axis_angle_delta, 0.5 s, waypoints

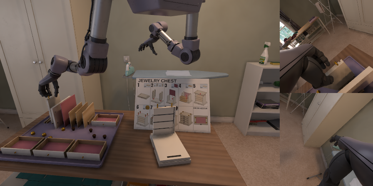R 448 -300 1189, 10 -6 -99, 99 8 10, 96, tips 15 -37 107, 29 132 104, 5 133 105, -19 133 102, -45 125 81. L 534 391 1000, 0 0 -100, -79 -61 0, 28, tips 15 -25 125, 22 -68 126, 5 -68 125, -13 -68 122, -33 -69 110. Base. Camera -496 522 1329, 74 -58 -35, -62 -79 -2

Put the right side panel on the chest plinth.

right position: 0.0 0.0 0.0; thumb: 0.0 -0.1 -0.1; index: 0.0 0.0 0.0; middle: 0.0 0.0 0.0; ring: 0.0 0.0 0.0; little: -0.1 0.1 0.0
left position: 0.0 0.0 -2.6; rotation: -0.37 -0.87 0.32 0.1; gripper: 2.8; thumb: 0.0 0.0 0.0; index: 0.0 0.0 0.0; middle: 0.0 0.0 0.0; ring: 0.0 0.0 0.0; little: 0.0 0.0 0.0
